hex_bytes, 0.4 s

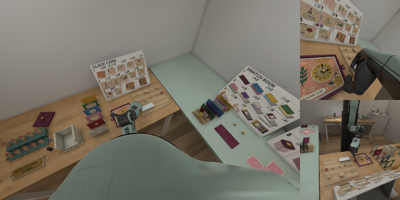R -117 783 416, -5 99 15, 34 -12 93, 17, tips 22 31 128, 23 81 130, 8 53 89, -14 48 79. Base. Camera 832, 0 83 56, 100 0 0

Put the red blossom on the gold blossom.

621BB57BB53C8A455FDDD8028218018027E77FE80080080080D8007F6800800800
